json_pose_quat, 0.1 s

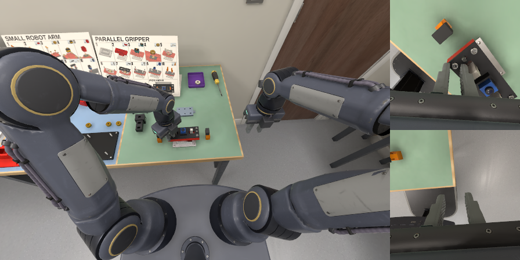R 337 -248 172, 0 0 -100, 0 -100 0, 32. L 383 78 77, 0 0 -100, 70 -71 0, 16. Base. Head -4 58. Camera 40 -5 671, 53 -4 -85, -7 -100 0
{"right": {"position": [0.337, -0.248, 0.172], "rotation": [0.002, 1.000, 0.001, 0.001], "gripper": 0.032}, "left": {"position": [0.383, 0.078, 0.077], "rotation": [0.000, 0.926, 0.379, -0.001], "gripper": 0.016}, "base": [0.000, 0.000, 0.000], "head": [-0.071, 1.014]}

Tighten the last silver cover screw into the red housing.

{"right": {"position": [0.337, -0.249, 0.172]}, "left": {"position": [0.385, 0.077, 0.077], "rotation": [0.000, 0.859, 0.511, -0.001]}}
